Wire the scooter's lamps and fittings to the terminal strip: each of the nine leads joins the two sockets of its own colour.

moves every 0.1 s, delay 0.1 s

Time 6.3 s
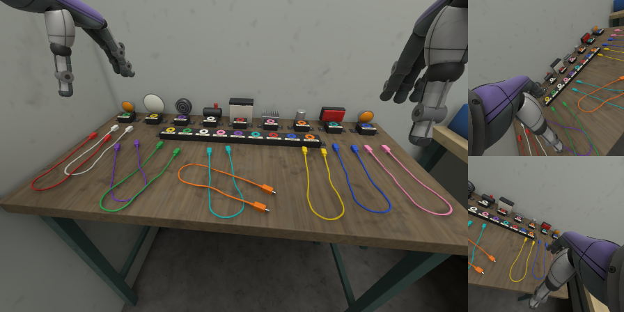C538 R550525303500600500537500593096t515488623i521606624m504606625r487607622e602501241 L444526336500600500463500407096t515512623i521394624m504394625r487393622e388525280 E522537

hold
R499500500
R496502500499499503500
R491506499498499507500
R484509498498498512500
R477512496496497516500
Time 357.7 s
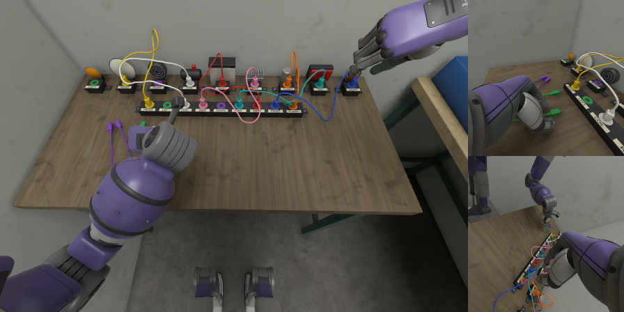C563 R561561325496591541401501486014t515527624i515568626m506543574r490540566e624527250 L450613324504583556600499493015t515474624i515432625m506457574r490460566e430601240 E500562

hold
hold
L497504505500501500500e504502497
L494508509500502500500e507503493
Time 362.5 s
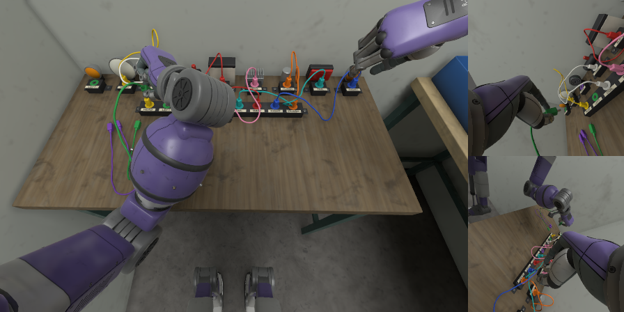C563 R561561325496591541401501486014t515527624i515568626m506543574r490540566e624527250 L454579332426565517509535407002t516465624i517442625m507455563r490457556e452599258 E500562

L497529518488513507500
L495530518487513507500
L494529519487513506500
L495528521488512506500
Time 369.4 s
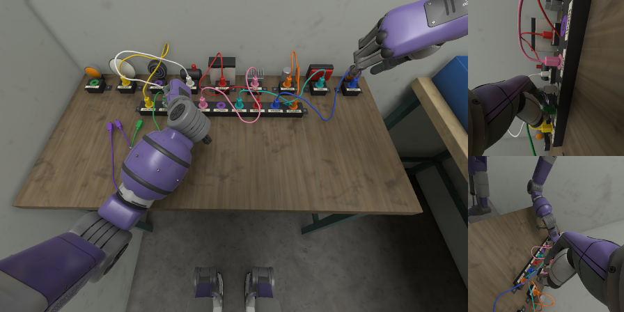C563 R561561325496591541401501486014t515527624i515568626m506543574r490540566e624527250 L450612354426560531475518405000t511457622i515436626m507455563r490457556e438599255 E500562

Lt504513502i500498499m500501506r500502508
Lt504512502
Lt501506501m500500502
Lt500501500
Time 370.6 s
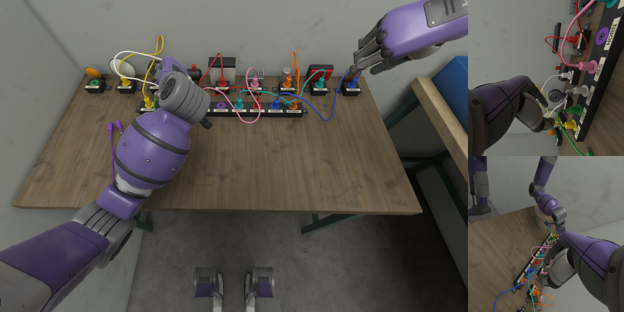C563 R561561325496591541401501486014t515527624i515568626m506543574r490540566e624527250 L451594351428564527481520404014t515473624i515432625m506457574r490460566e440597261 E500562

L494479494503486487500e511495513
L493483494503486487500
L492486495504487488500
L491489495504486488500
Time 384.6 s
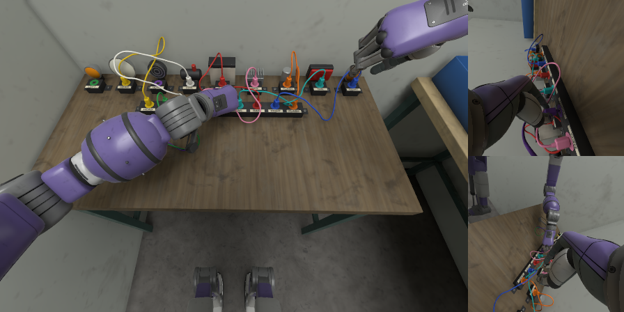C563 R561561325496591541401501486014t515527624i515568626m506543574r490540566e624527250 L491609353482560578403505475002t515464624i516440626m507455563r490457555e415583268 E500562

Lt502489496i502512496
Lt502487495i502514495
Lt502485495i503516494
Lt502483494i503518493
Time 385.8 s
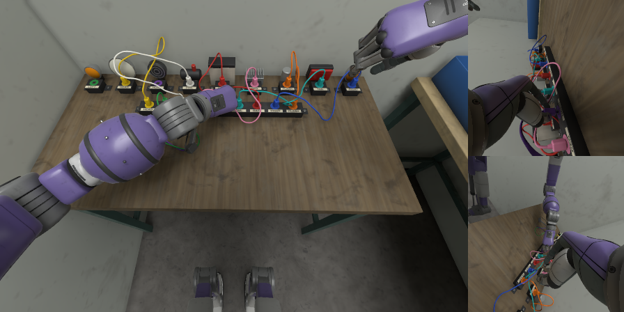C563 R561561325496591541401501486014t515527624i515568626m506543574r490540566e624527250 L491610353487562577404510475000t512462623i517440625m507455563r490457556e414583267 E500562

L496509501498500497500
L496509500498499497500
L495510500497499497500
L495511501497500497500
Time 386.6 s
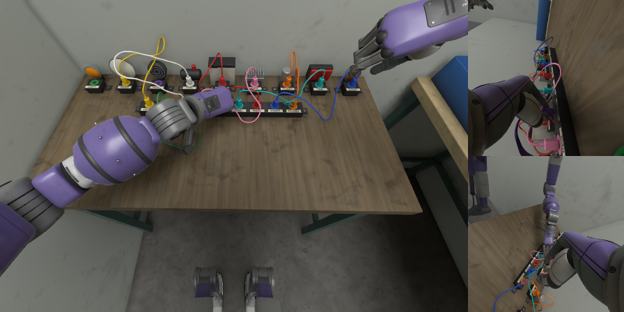C562 R561561325495591541401501486014t515527624i515568626m506543574r490540566e624527251 L490612354494566575405520475000t509460622i515439626m507455563r490457556e412583265 E500562

L493512502
L494511502
hold
hold
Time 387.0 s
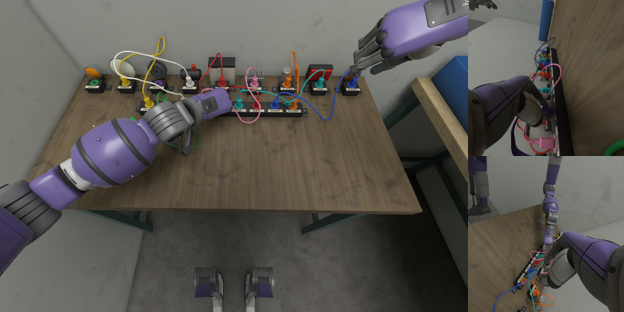C562 R561561325495591541401501486014t515527624i515568626m506543574r490540566e624527251 L489613353497566575406523475000t509457622i515437626m507455563r490457556e411583264 E500562

hold
L497505502
L499500502
L500500502t509479490i506532486m500500502r500501502
Lt506497498i502513495m500501504r500501505
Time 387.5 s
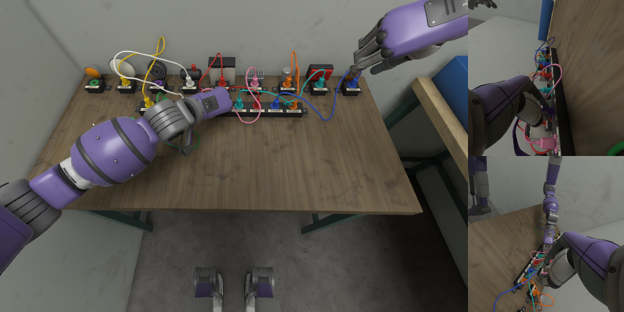C563 R561561325496591541401501486014t515527624i515568626m506543574r490540566e624527250 L489613353496567574406522474000t510458622i516437626m507455563r490457556e412583265 E500562

Lt505511502i499499499m500503508r500503507
Lt505512502i499497500m500501508r500502507
L498501501t505512502m500500506r500501505
Lt502505501i500499500m499499504
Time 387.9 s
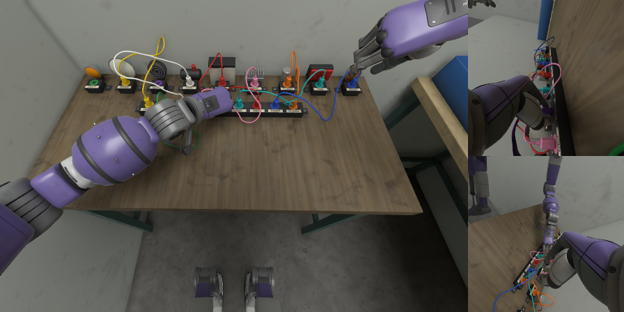C563 R561561325496591541401501486014t515527624i515568626m506543574r490540566e624527250 L489613353495568574406522474008t515469624i515435626m507457571r490460564e412583265 E500562

Lt500501500
L500498500t500502500i500498499
L499487499t500503500
L497473498t500502500
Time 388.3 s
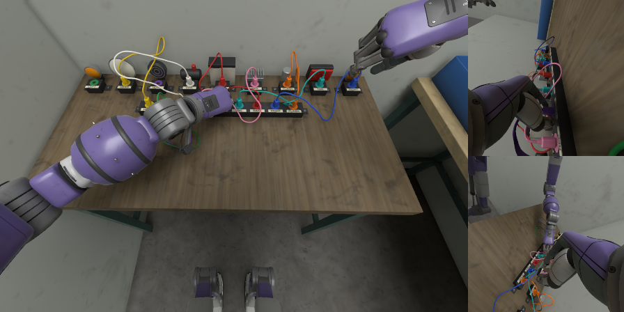C563 R561561325496591541401501486014t515527624i515568626m506543574r490540566e624527250 L489612353495568573406521474013t515472624i515433625m506456574r490460566e412582265 E500562

L492459501499501501500
L486452505499503502500i500500501
L480453509498509505500
L477461510496514508500
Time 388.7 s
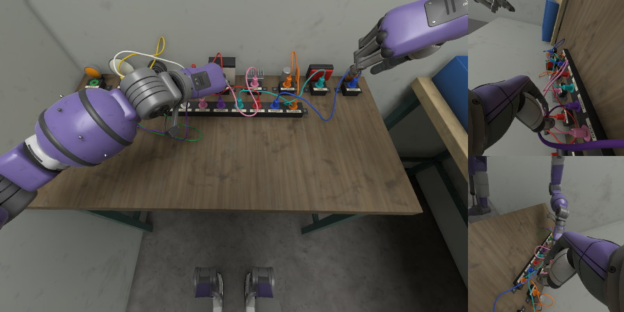C563 R561561325495591541401501486014t515527624i515568626m506543574r490540566e624527250 L485595354496568573405519477014t515474624i515432625m506456574r490460566e406574269 E500562

L475467512496516509500
L475474511496517510500
L475480511497517510500t499501500
L477484509497517509500
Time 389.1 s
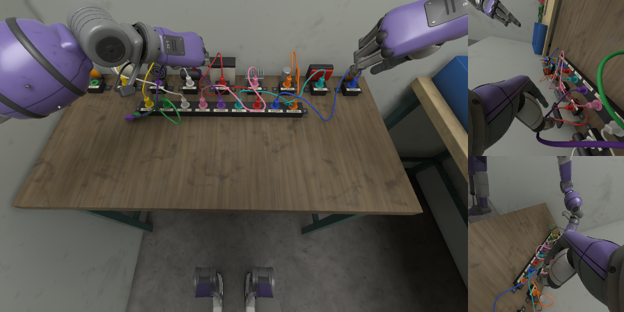C563 R561561325496591541401501486014t515527624i515568626m506543574r490540566e624527250 L475582358503572570400504500014t516473624i515432626m506456574r490460566e397552276 E500562

L478487508496517509500t499501500
L480490506497517510500t499500500
L480491505497517510500
L481493503497517509500
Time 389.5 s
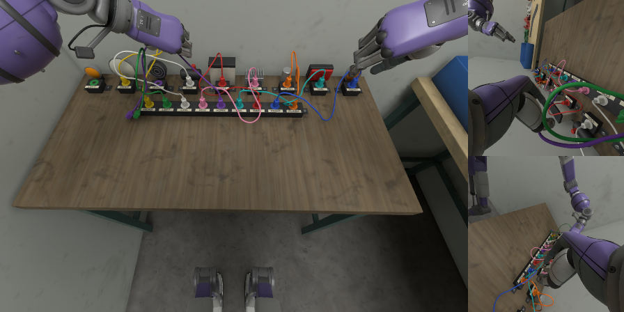C563 R561561325496591541401501486014t515527624i515568626m506543574r490540566e624527250 L466577361509576565404491525014t515474624i515432626m506456574r490460566e397545279 E500562

L481495503497517509500
L481496503497517510500
L482498501497516510500
L482499500497516510500
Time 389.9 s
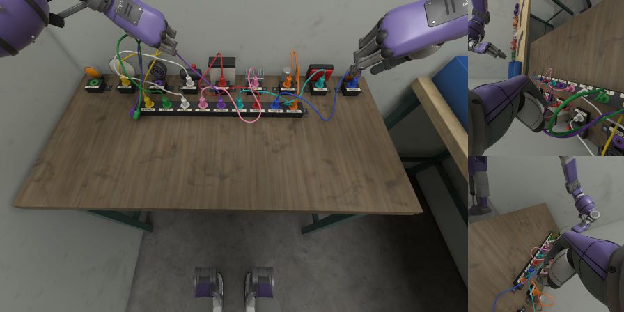C563 R561561325496591541401501486014t515527624i515568626m506543574r490540566e624527250 L458575362515580558415480549014t515473624i515432626m506456574r490460566e400542283 E500562

L482500500497516511500
L483501500497516511500
L483503499496516511500
L483504498496516511500
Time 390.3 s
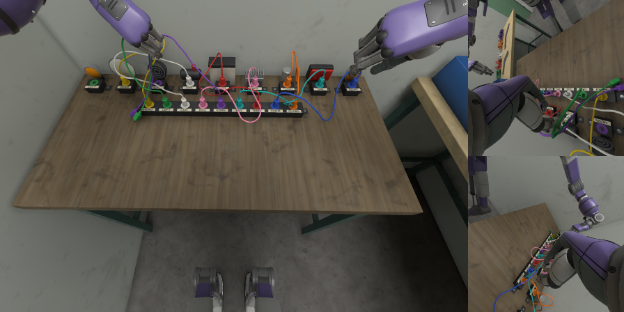C563 R561561325496591541401501486014t515527624i515568626m506543574r490540566e624527250 L450575362516585551433471569014t515474624i515432626m506456574r490460566e405538288 E500562

L485504497496515512500
L485505496495514512500
L486506496495514512500
L486507495495514513500
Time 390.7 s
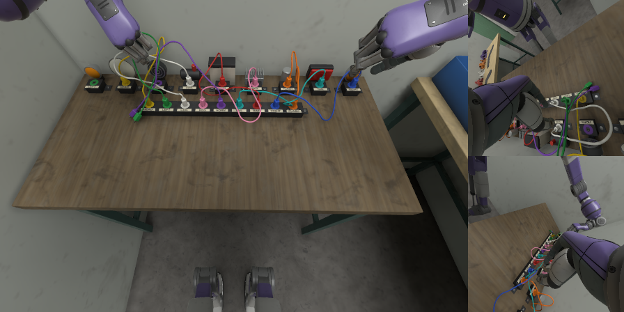C563 R561561325496591541401501486014t515527624i515568626m506543574r490540566e624527250 L443577360512590542456467583014t515474624i515432626m506456574r490460566e411534293 E500562

L486507494495513514500e510491506
L487509494495513515500t501497500i500504499
L488509494495512515500t500496499i500506498
L490511493495511515500t502485496i502516495m500500498r500500498e508498505
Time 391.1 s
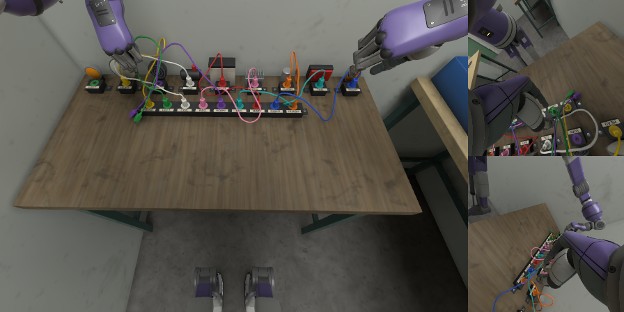C563 R561562325496591541401501486014t515527624i515568626m506543574r490540566e624527250 L437581357500594534480467592012t515472624i516434625m506456574r490460566e415532296 E500562

L490510493495510516500t500499500i500501500m501500500r500501500e507494504
L491510493496510516500t501489497i501509498m500500499r500500499e507492505
L492511493496510516500t499506502i498493503m500500501r500500501e508491505
L492512493496510517500t500496499i500504499m500500499r500499500e508492503
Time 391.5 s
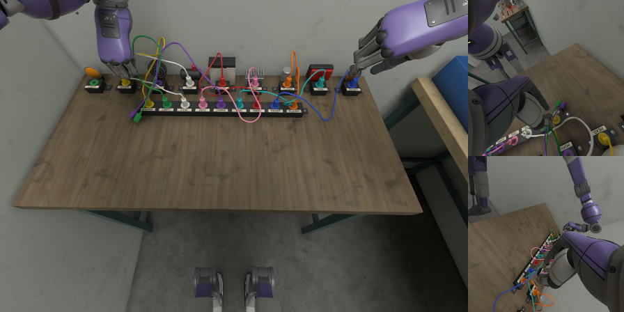C563 R561561325496591541401501486014t515527624i515568626m506543574r490540566e624527250 L432585354483594528502471596000t516463622i516444623m506456573r490460565e418529298 E500562

L493513493496509517500t499507502i499493502m500500501r500500501e510494504
L494514493497509517500e511495505
L494514492497508517500e510499504
L494515492498508518500
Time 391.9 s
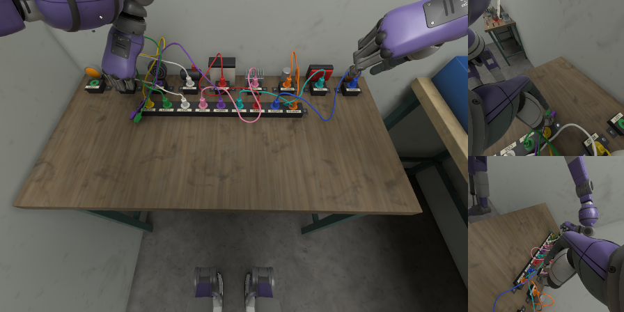C563 R561562325496591541401501486014t515527624i515568626m506543574r490540566e624527250 L428591351464589527522480595007t515469624i515438625m506456574r490460566e422527299 E500562

L494516492498509518500
L494517493498509517500t500501500
L495518493499508517500
L495519492500508517500
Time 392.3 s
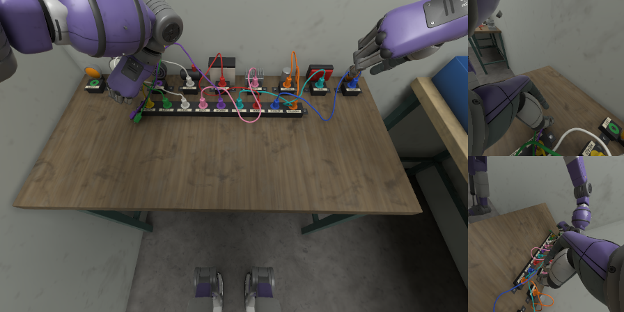C563 R561561325496591541401501486014t515527624i515568626m506543574r490540566e624527250 L425597348446578531538490592008t515470624i515437625m506456574r490460566e426530301 E500562

L494525492500507516500
L493530492500506513500
L493533494500504508500
L494530497
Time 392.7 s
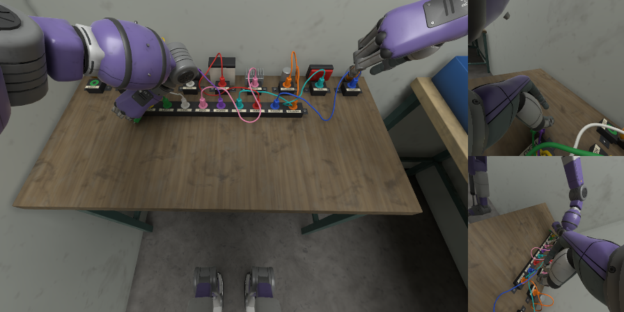C563 R561561325496591541401501486014t515527624i515568626m506543574r490540566e624527250 L422608344434565537548500588009t515470624i515437625m506456574r490460566e431538302 E500562

L497518499
L500506500500500500500
hold
L500500500
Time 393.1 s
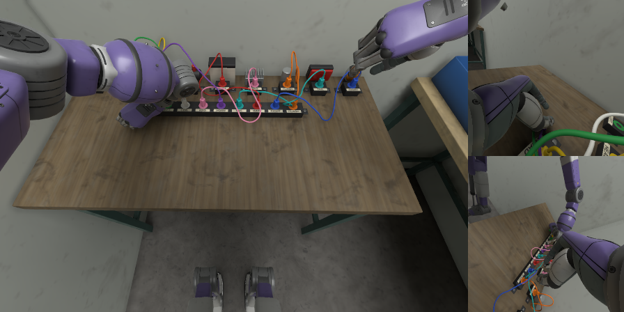C563 R561561325496591541401501486014t515527624i515568626m506543574r490540566e624527250 L421615344433564537548500587009t515470624i515437625m506456574r490460566e433544301 E500562

hold
hold
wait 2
L500491500t500504500i499496500e499490502
L501480500
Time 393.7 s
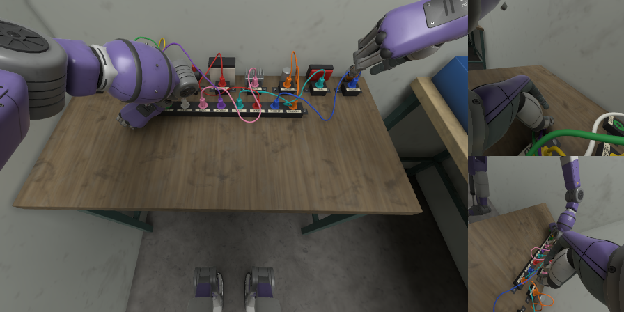C563 R561561325496591541401501486014t515527624i515568626m506543574r490540566e624527250 L421615344433564537548500587009t515470624i515437625m506456574r490460566e433544301 E500562

L502470499
L503470498t500497500i500502500
L501493499t501492499i501508498m500500499r500500499
L499522500t500498500i500502500m500500501r500500501
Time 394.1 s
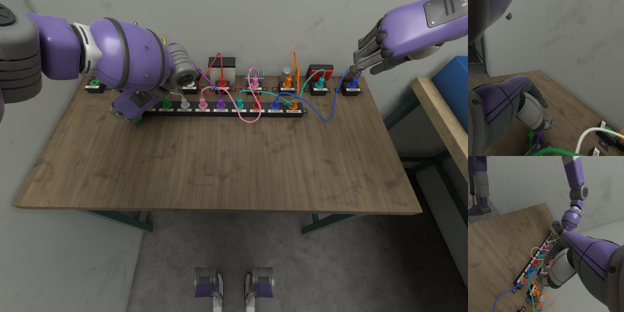C563 R561561325495591541401501486014t515527624i515568626m506543574r490540566e624527250 L422604344433564537549500587013t515473624i515434625m506456574r490460566e429536302 E500562

L498532501t501494498i501507498m500500499r500500499
L498524502t501485495i502515495m500500497r500500497
L499513501t500502501i500497501m500500501r501500500
L500504500m500500502r500500501
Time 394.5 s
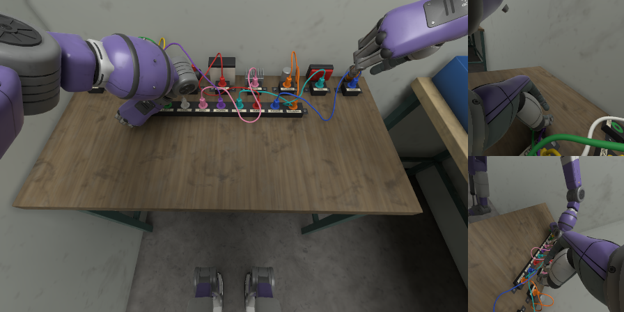C563 R561561325496591541401501486014t515527624i515568626m506543574r490540566e624527250 L421614344433564537548500588000t516464622i516445623m506456573r490460565e433543301 E500562

Lm500500502r500500502
hold
hold
hold
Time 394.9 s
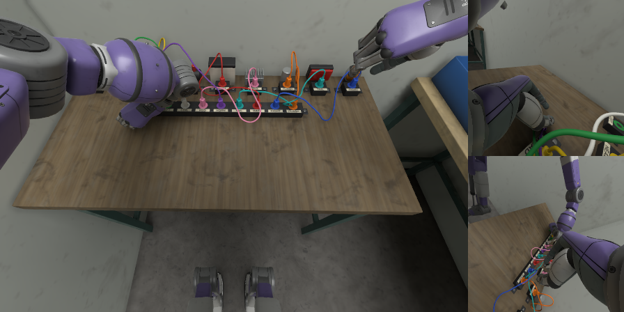C563 R561561325496591541401501486014t515527624i515568626m506543574r490540566e624527250 L421615344433564537548500588009t515470624i516436626m506456575r490460566e433543301 E500562

L499486498t500504500i500496500
L499472496
L501459493501499500500e483470499
L505451489501496499500t500501500i499499500e485465499
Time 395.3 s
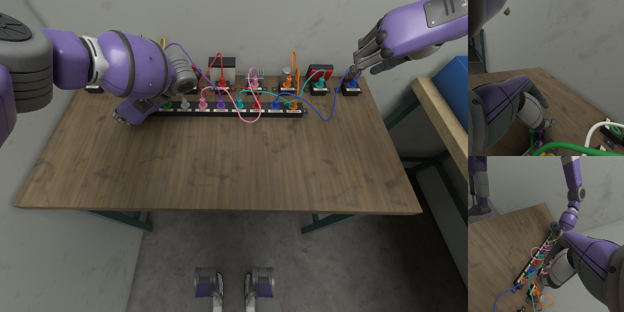C563 R561561325495591541401501486014t515527624i515568626m506543574r490540566e624527250 L421609343433564537549500587013t515473624i516433626m506456575r490460566e430539301 E500562

L510450487502490498500e494461500
L514454487503485497500e504460501
L516464488503482497500e508470501
L517472489503480497500e510478501
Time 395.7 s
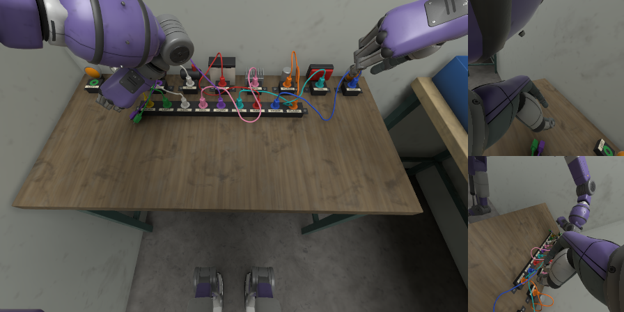C563 R561561325496591541401501486014t515527624i515568626m506543574r490540566e624527250 L424589338431565531537496593015t515474624i515433626m506456575r490460566e427523301 E500562

L517477489503480497500e510482501
L517481490503481496500e508484500
L517486491503481496500e506488499
L516489492503481495500e504492500
